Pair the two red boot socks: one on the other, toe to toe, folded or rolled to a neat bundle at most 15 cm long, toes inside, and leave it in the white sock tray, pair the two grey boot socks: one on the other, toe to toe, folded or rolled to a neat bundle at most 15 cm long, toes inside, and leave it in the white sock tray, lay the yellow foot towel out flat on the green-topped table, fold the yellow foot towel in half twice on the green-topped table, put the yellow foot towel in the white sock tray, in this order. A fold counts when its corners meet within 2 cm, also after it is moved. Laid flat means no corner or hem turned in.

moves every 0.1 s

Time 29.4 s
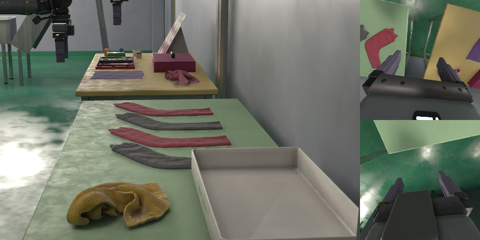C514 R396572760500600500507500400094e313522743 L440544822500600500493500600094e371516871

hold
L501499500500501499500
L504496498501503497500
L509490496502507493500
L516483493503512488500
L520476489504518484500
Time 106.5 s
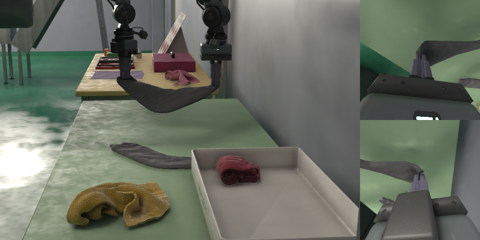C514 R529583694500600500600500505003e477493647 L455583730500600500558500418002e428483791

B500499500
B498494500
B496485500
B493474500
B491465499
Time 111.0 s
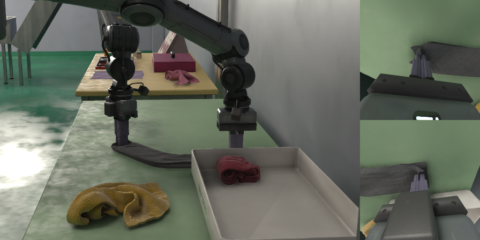C514 R537615601500600500600500507003e480512565 L459615637500600500559500420002e439503693

R505499501 L496499506
R506499500500500500533 L495499505500500500540
R506499500 L495499505500500500534
R505499501 L496499505
L498500503
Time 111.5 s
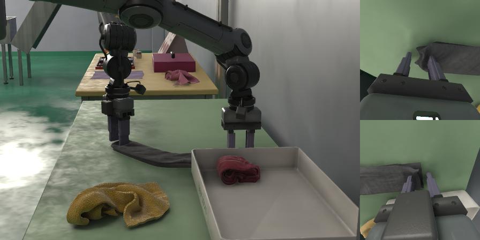C514 R540614601500600501600500507036e479514569 L457614640500600500559500419044e437503697

R501500500 L500500501
L500500500
hold
R500500500500500500522 L500499500
R500495500 L500494500
R499488500 L500488501e500489502
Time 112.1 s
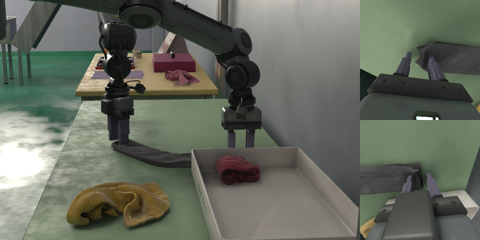C514 R540614601500600500600500507036e479513569 L457613640500600500559500419044e437502697

R492482503500502500500 L499481509e496483511
R482480507500506500500 L497476519e491480521
R469484514500510500500 L496477532
R458491518500513501500 L494482544
R453494520500514501500 L492485549
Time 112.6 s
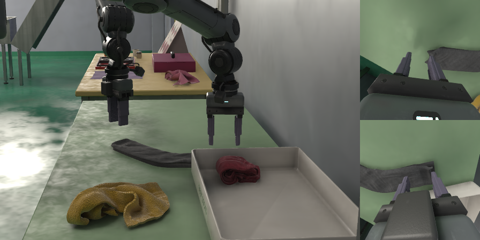C514 R527605607500600500600500493058e482505556 L455602654500600500559500420044e431492710

R451494520500515500500 L492485550e471483537
R450495520500515500500 L493485550e469483534
R451496519500515501500 L493486549e466486534
R451496520500515501500 L493486548e463493534
R451496521500515501500e500498509 L493487546e463500531
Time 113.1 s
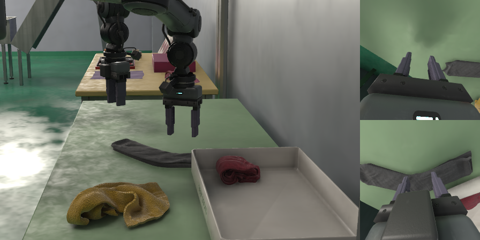C514 R502602617501600500594499467058e483507552 L452595679500600500559500419044e412485730

R451495520500515501500e500492514 L495490536
R452495519500516501500e500491519 L497493524
R452495519500516500500e498492522 L499496511
R451495519500515500500e497493524 L499499503
R454495520500514501500e496496524
